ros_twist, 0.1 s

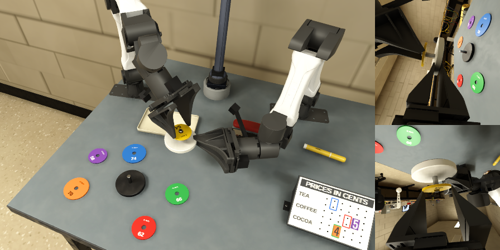R 379 -57 185, 37 63 -68, -87 49 -2, 53. L 370 -12 144, 29 -96 1, 1 -1 -100, 12. Camera 854 60 711, -68 -14 -72, -19 98 -1

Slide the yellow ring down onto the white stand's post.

right_twist: {linear: {x: -0.004, y: -0.003, z: -0.072}, angular: {x: -0.03, y: 0.04, z: -0.01}}
right_gripper: {position: 0.050}
left_twist: {linear: {x: 0.000, y: 0.000, z: 0.000}, angular: {x: 0.00, y: 0.00, z: 0.00}}
left_gripper: {position: 0.002}
